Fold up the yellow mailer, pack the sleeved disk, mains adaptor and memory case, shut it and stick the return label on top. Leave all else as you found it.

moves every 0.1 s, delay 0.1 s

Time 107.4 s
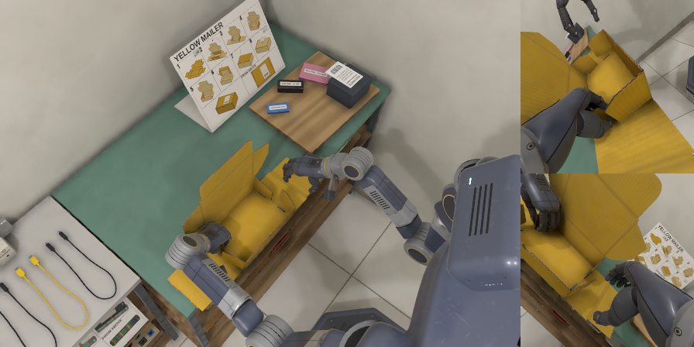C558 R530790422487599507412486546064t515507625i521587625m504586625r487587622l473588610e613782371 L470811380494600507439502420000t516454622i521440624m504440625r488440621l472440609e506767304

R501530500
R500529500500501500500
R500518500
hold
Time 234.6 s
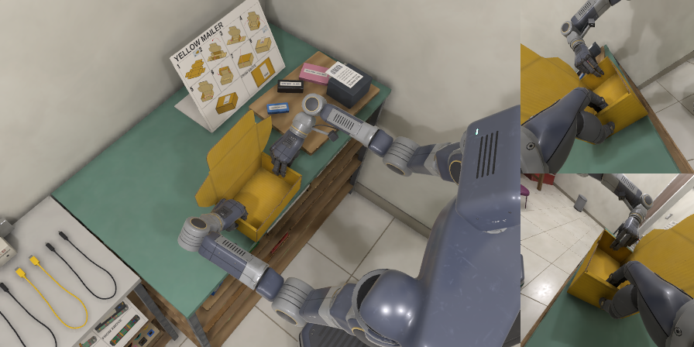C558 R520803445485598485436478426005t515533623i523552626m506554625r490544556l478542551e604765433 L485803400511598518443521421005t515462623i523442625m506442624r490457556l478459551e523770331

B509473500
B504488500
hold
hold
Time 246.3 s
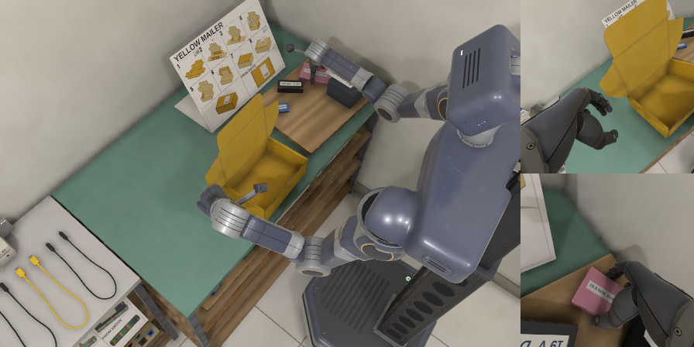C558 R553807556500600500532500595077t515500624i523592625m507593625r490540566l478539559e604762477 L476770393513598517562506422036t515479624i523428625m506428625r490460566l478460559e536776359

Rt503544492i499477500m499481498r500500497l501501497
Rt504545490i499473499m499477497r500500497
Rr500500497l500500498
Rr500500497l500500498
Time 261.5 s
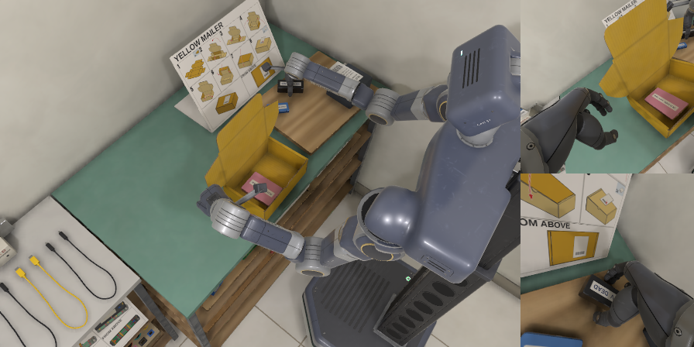C558 R529806538501600500507500600066t515506624i524587625m506587625r490540566l478539560e596761473 L476770393513598517562506422036t515479624i523428625m506428625r490460566l478460559e536776359

Rt500512500m500488500
Rt500511500i500488500m500488500
Rt500510500i500495500m500495500
Rt500504500i500499500
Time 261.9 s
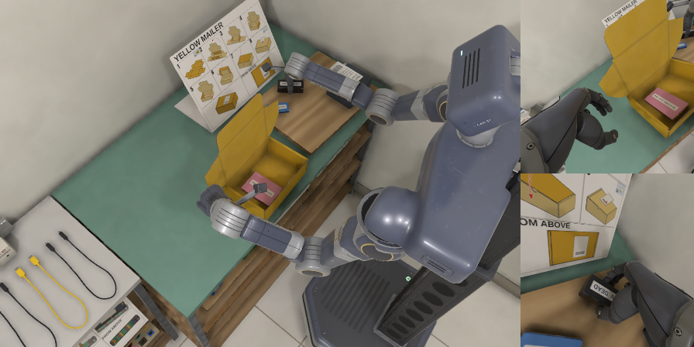C558 R529806538501600500507500600041t515518624i524574625m506574625r490540566l478539560e596762473 L476770393513598517562506422036t515479624i523428625m506428625r490460566l478460559e536776359

Rt501513497i499493498m500493497r500500499l501501499
Rt503530490i498484496m499484494r500500497l501500497
Rt505542483i497478493m499478491l501500497
Rm499479492r500500497l501500497
Rt505542483i498476493m500477492r500500497l501500497
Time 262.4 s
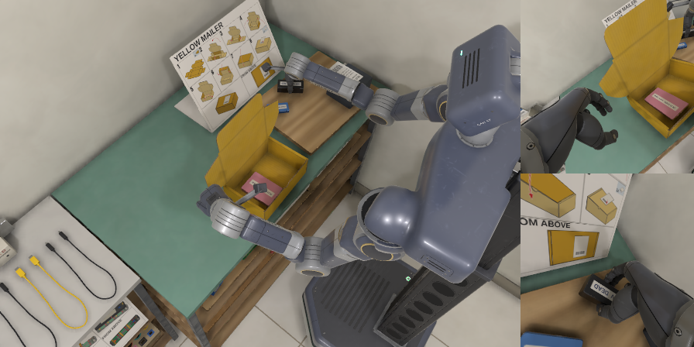C558 R529806538501600500507500600036t515522624i523572625m506572625r490540563l479539557e596762473 L476770393513598517562506422036t515479624i523428625m506428625r490460566l478460559e536776359

hold
Rt504539484i498477494m499478492r500500497l500500498
R501497499t503535487i497481495m498481493l500500498
R501483499t502531490i498484496m499484494r500501497
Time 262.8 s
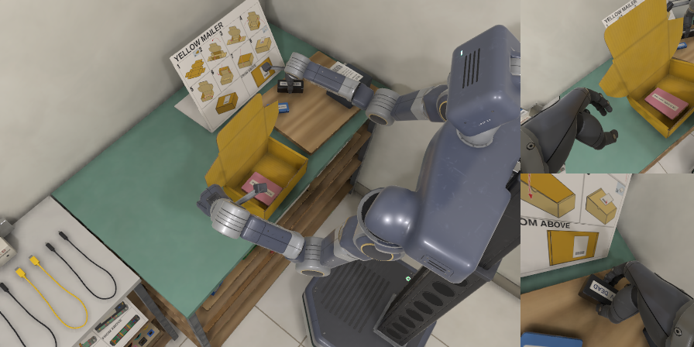C558 R529806538501600500507500600036t515521624i524571625m506572625r490540560l479539554e596762473 L476770393513598517562506422036t515479624i523428625m506428625r490460566l478460559e536776359

R501467499t502528492i499485496m500486495l500501498
R501460498500499501500t502526493i499486497m500487496r500501498
R502462496500497500500t501524493i498487497
R503468492500493500500t501524494m499488496r499501499l500501499
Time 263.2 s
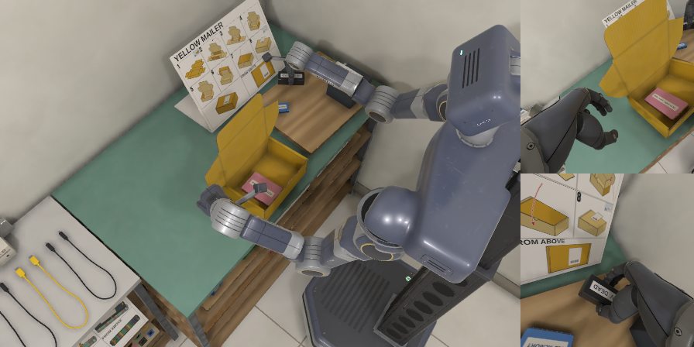C558 R529793538500600500506500600037t515520624i524571625m506572625r490541557l479540552e596760475 L476770393513598517562506422036t515479624i523428625m506428625r490460566l478460559e536776359

R503475486500489500500
R504482479500484500500t502527492i499486496m500486495r500501499
R505487473500479500500t502529491i499485496r500501499l500501500
R506493468500474500500t503531491i498484496m500485495e522515492
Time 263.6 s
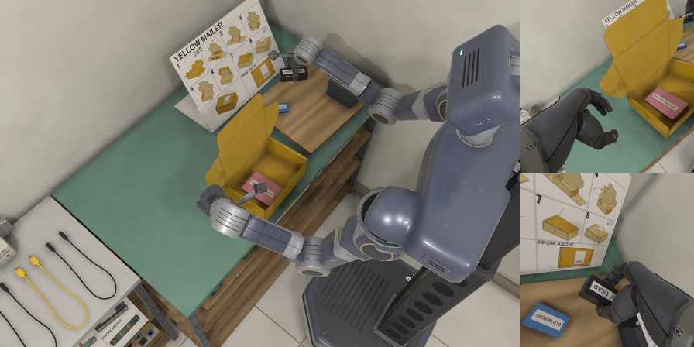C558 R530783531500600500486500599037t515520624i524571625m506572625r490542556l478541551e599762474 L476770393513598517562506422036t515479624i523428625m506428625r490460566l478460559e536776359

R507497464500471500500t503533489i498483496m499483494
R507499463500470500500r500501500
R507499463499470500500m499484494
R507499462499470500500t503532490i498484495
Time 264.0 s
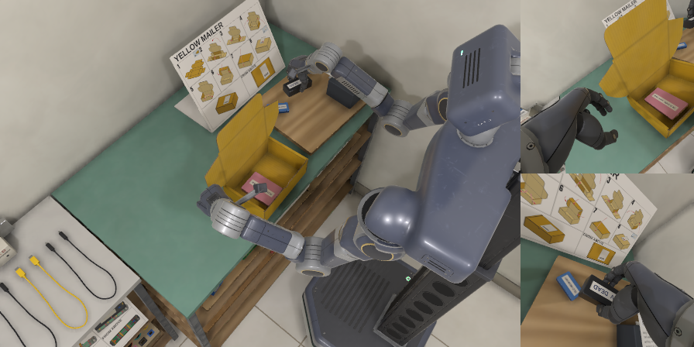C558 R533782515500600501445499584036t515520624i524571626m506572625r490543556l478542551e609770469 L476770393513598517562506422036t515479624i523428625m506428625r490460566l478460559e536776359

R507500462500470500500t503530491i498485496m499485495
R507500462500470500500t503529491
R507499462499470500500t503528492i498486496m500486495
R507499463499469500500t503527492
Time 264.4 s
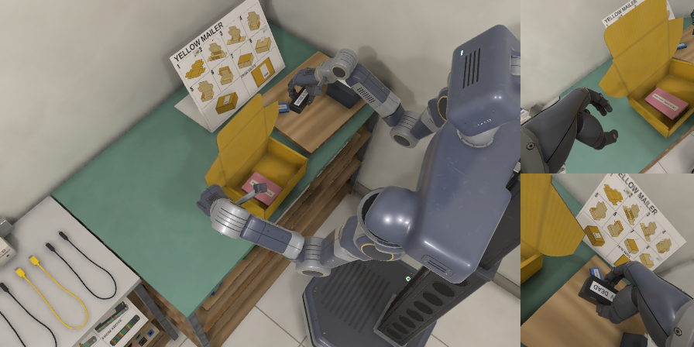C558 R535782499500600501414499551036t515520624i524571625m506572625r490543556l478542551e616775462 L476770393513598517562506422036t515479624i523428625m506428625r490460566l478460559e536776359

R507500463500469499500m500487496e509503497
R507499463500470499500
R505499462499470500500
R500500462499470500500t503529492m499486495
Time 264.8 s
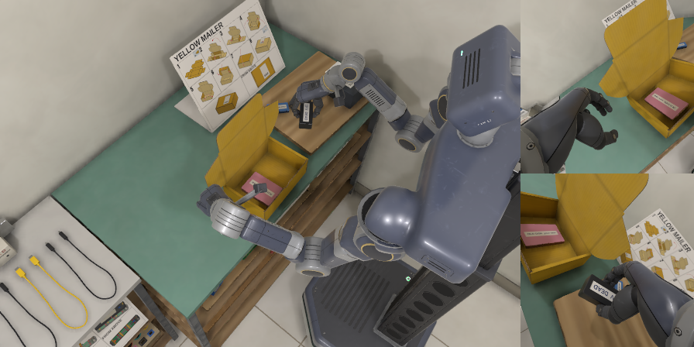C558 R538782483500600501400500507036t515520624i524571625m507572625r490543556l478542551e620777460 L476770393513598517562506422036t515479624i523428625m506428625r490460566l478460559e536776359

R496501463500470500500
R489502463500470500500
R481502463499470500500
R474502463499471499500
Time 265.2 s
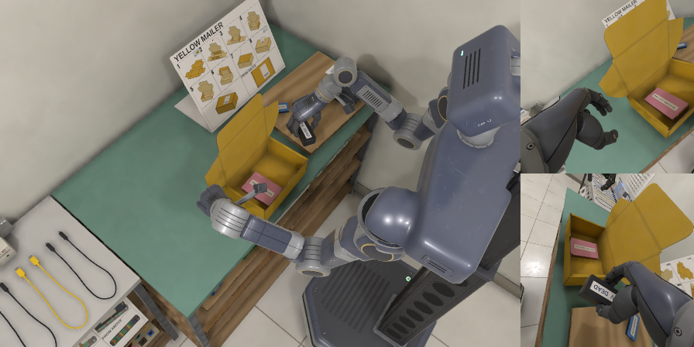C558 R534783466500600501408500462036t515520624i524571625m506572625r490543556l478542551e619776461 L476770393513598517562506422036t515479624i523428625m506428625r490460566l478460559e536776359

R470503463500471500500
R467503463500471500500
R468503465499473500500
R480501478499483501500
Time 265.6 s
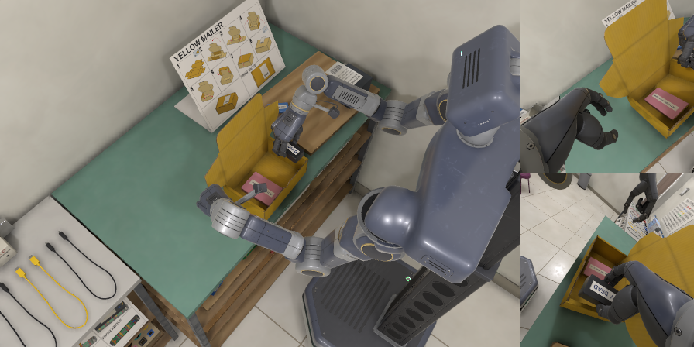C558 R520784450501600500433501425036t515520624i524571625m506572625r490543556l478542551e605769469 L476770393513598517562506422036t515479624i523428625m506428625r490460566l478460559e536776359

R493499492
hold
hold
hold
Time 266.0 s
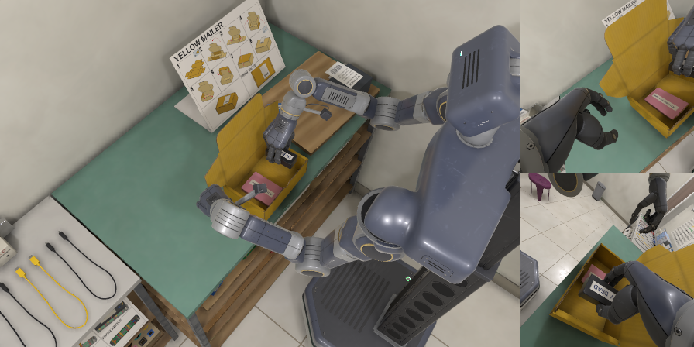C558 R517785446500600500441500419036t515520624i524571625m506572625r490543556l478542551e599765470 L476770393513598517562506422036t515479624i523428625m506428625r490460566l478460559e536776359

hold
R501500501
R501500501
hold
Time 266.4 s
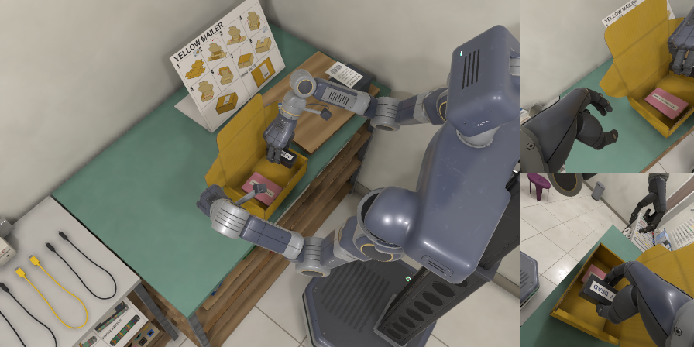C558 R517785447500600500441500419036t515520624i524571625m506572625r490543556l478542551e599765470 L476770393513598517562506422036t515479624i523428625m506428625r490460566l478460559e536776359

hold
R499515501
R498530502e506505497
R498535502
R497532503
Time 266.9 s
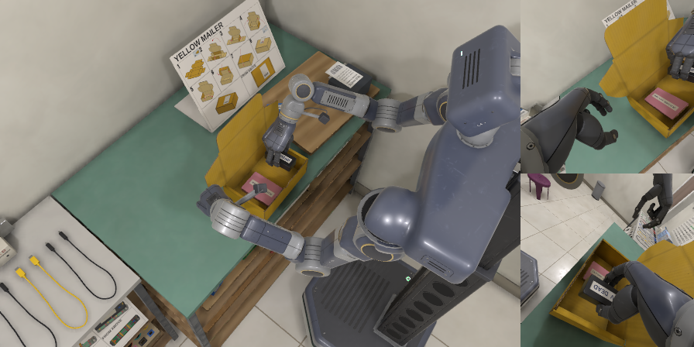C558 R516792447500600500441500419036t515520624i524571625m506572625r490543556l478542551e600767469 L476770393513598517562506422036t515479624i523428625m506428625r490460566l478460559e536776359

R498528502
R500524501
R501520500
R501516499
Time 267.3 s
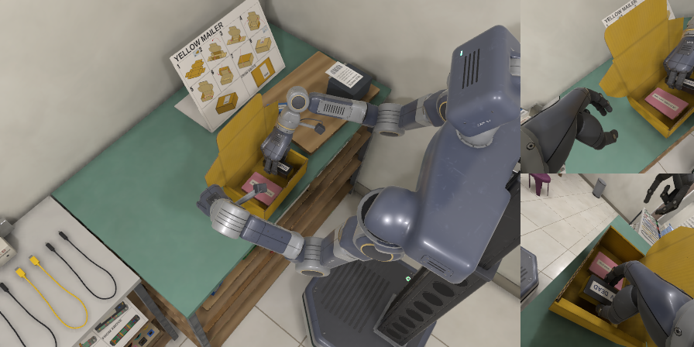C558 R515805448500600500441500419036t515520624i524571625m506572625r490543556l478542551e602769467 L476770393513598517562506422036t515479624i523428625m506428625r490460566l478460559e536776359

R501509500
hold
hold
hold
hold
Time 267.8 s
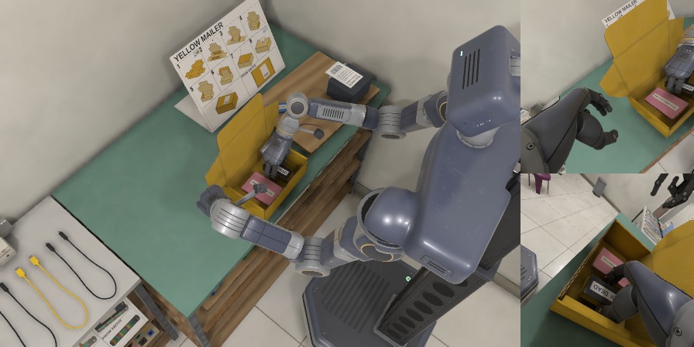C558 R515809448500600500441500419037t515520624i524571625m506572625r490543556l478542551e603770465 L476770393513598517562506422036t515479624i523428625m506428625r490460566l478460559e536776359

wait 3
Rt501515497i499493499m499493498
Rt500501500i500499500m500499500
Rt500499500i500502500m500501500
Rt500498500i500503500m500503500
Rt500497500i500504500m500504500
Rt500493500i500507500m500507500r500499502l500499501
Ri500505500m500505500r500500504l500500503
Rr500499504l500499503
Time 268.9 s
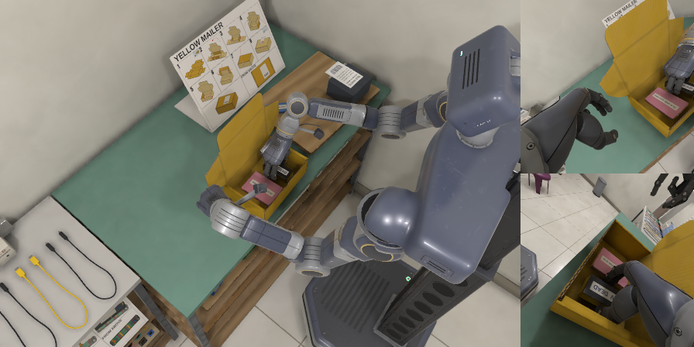C558 R515809448500600500441500419047t515516625i524577626m506577626r490543557l478542551e603770465 L476770393513598517562506422036t515479624i523428625m506428625r490460566l478460559e536776359

Rl501498506
Rr500497504
Rt501500499r500498504l500500503
Rl500500502
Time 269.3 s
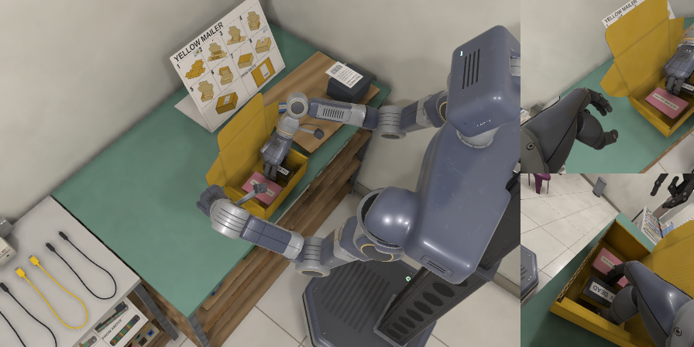C558 R515809448500600500441500419052t515512625i524579626m506579626r490541561l479539557e603770465 L476770393513598517562506422036t515479624i523428625m506428625r490460566l478460559e536776359

Rm500501500r500500502
Rr500500502
Rm500502499
R502491499t500492500i500507500m500509499
R503476497t500491501m500510500
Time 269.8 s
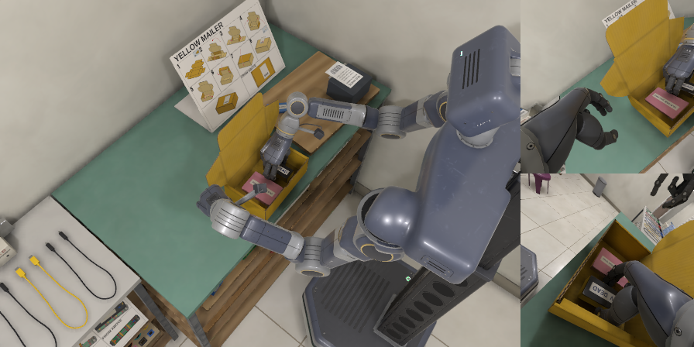C558 R515809448500600500441500419051t515513624i524579626m506579625r490540566l478539559e603770465 L476770393513598517562506422036t515479624i523428625m506428625r490460566l478460559e536776359

R504462496t500492500m500505500
R505453497t500498500
R507454500500504500500t500502500m500498500
R510462503499509500500
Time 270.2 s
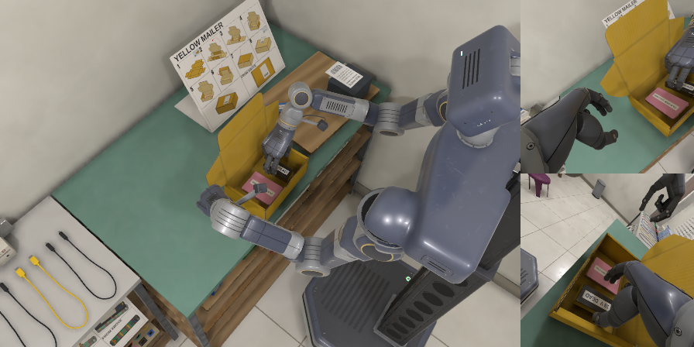C558 R516795447500600500441500419068t515504624i524586626m506588625r490540566l478539559e601768468 L476770393513598517562506422036t515479624i523428625m506428625r490460566l478460559e536776359

R513474507498515500500e510502503
R515485512497522500500
R517493515497527500500
R517498517497530501500
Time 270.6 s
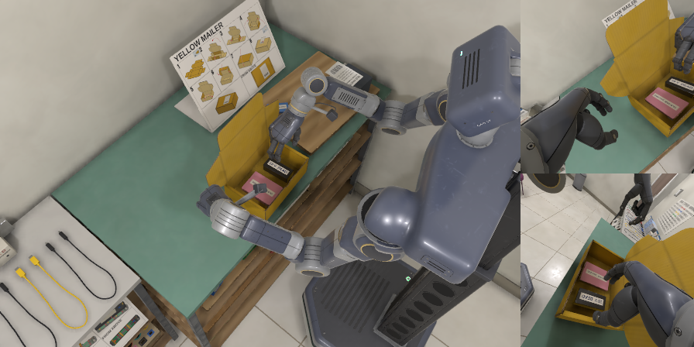C558 R521783450499600498424498435065t515507624i524586626m506586625r490540566l478539559e606769468 L476770393513598517562506422036t515479624i523428625m506428625r490460566l478460559e536776359

R517499517497531501500
R518500517497531500500
R518500518497531500500
R518500518497531501500
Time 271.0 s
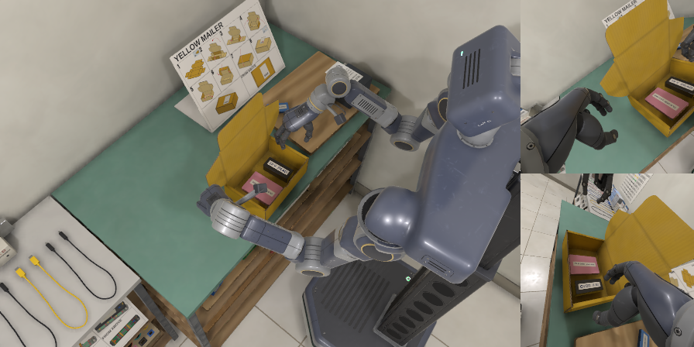C558 R528782458496600494403494476065t515507624i524586626m506586625r490540566l478539559e617777458 L476770393513598517562506422036t515479624i523428625m506428625r490460566l478460559e536776359

R517499517498530501500
R516499518498530500500
R512500521497530500500
R506501525497530500500
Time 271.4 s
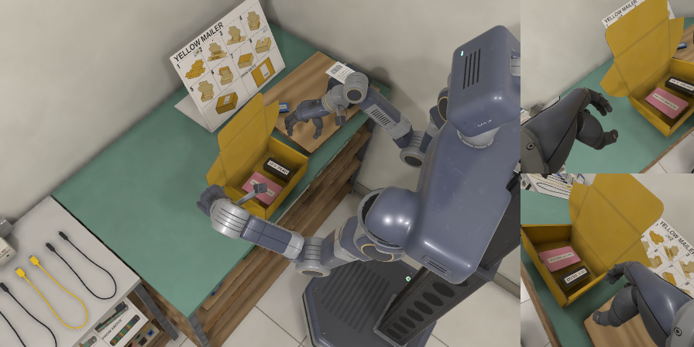C558 R535782466491599492403493523065t515507624i524586626m506586625r490540566l478539559e623781447 L476770393513598517562506422036t515479624i523428625m506428625r490460566l478460559e536776359

R499501529497530500500
R492500534498529501500
R485500539498529501500
R480500543497529501500
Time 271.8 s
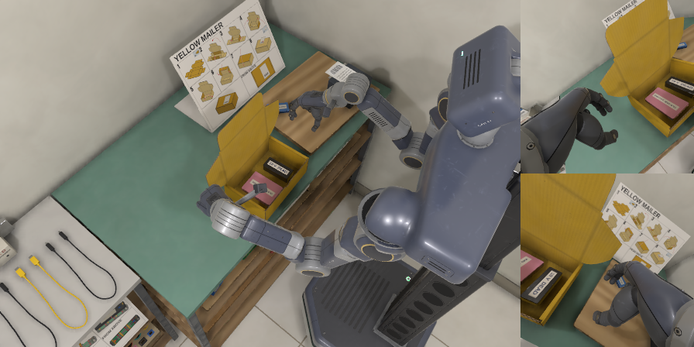C558 R535782479487599493423495564065t515507624i524586626m506586625r490540566l478539559e621781447 L476770393513598517562506422036t515479624i523428625m506428625r490460566l478460559e536776359

R477500545497529501500e474484533
R475500545498528501500
R475500545498528501500
R475500545497529501500
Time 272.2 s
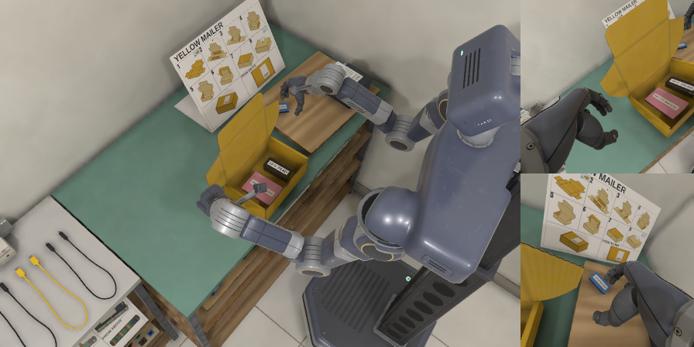C558 R525783499483598495458498591065t515507624i524586626m506586625r490540566l478539559e610774461 L476770393513598517562506422036t515479624i523428625m506428625r490460566l478460559e536776359

R481500534498522501500
R491499515500510501500
hold
hold
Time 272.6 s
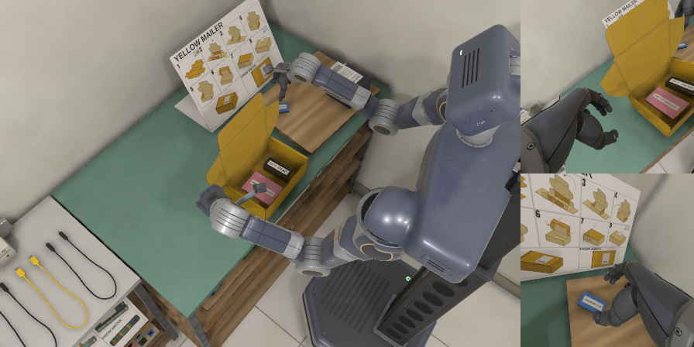C558 R516783513481598497487500599065t515507624i524586626m506586625r490540566l478539559e598767468 L476770393513598517562506422036t515479624i523428625m506428625r490460566l478460559e536776359

R502500499500500500500
R501509501500501500500
R501523502500502500500
R501531502500502500500
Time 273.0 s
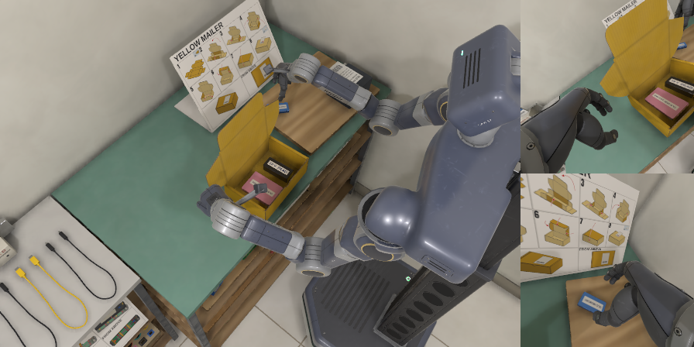C558 R517784513481598498488500599065t515507624i524586626m506586625r490540566l478539559e599767467 L476770393513598517562506422036t515479624i523428625m506428625r490460566l478460559e536776359

R501532501500502500500
R501529501
R501525500
R500521500
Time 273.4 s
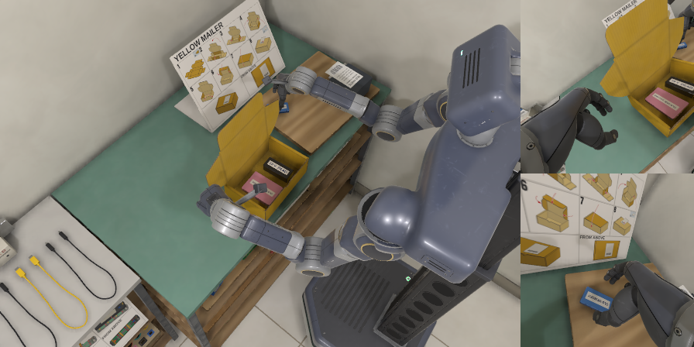C558 R517798514481598498491500600065t515507624i524586626m506586625r490540566l478539559e601770464 L476770393513598517562506422036t515479624i523428625m506428625r490460566l478460559e536776359

R501519500e503501500
R501514499e502501501
R501506500
hold
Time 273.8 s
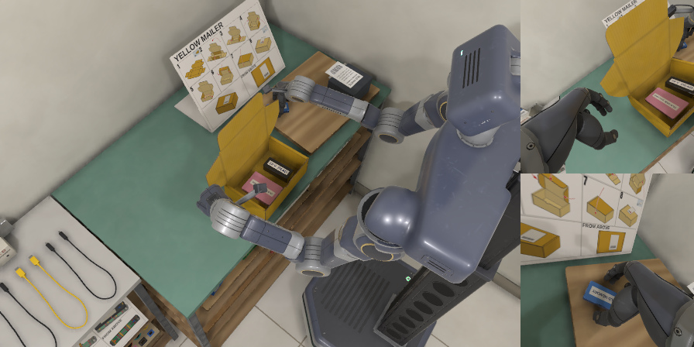C558 R517806514481598498491500600065t515507624i524586626m506586625r490540566l478539559e603771463 L476770393513598517562506422036t515479624i523428625m506428625r490460566l478460559e536776359

hold
Rt500509500i500492500m500492501
Rt500512500i500489500m500488501
Rt500512500i500489500m500488500
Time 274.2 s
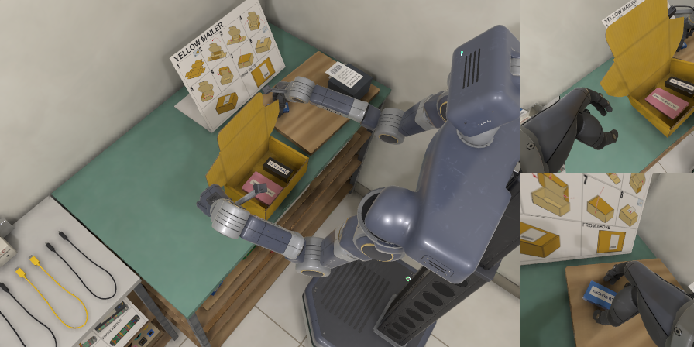C558 R516806514481598499491500600057t515511624i524582626m506584625r490540566l478539559e603771463 L476770393513598517562506422036t515479624i523428625m506428625r490460566l478460559e536776359

Rt500510500i500489500m500487500
Rt500507500i500494500m500494500
Rt500498500i500499500m500494500
Rt500507498i499495498m500496498
